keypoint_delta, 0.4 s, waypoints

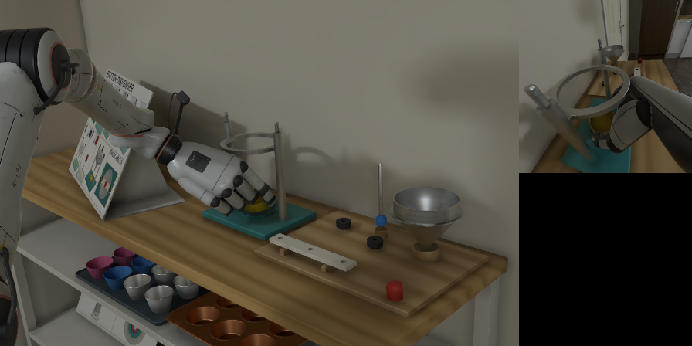R -46 487 1254, 50 74 46, 68 0 -74, 41, tips 21 23 176, 21 107 178, 9 64 90, -14 60 80, -31 59 73. Camera 539, -2 33 94, 100 8 0

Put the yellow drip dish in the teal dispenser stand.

R499504499510500490489500512t501514498i501486498m500500499r500500500l501500500
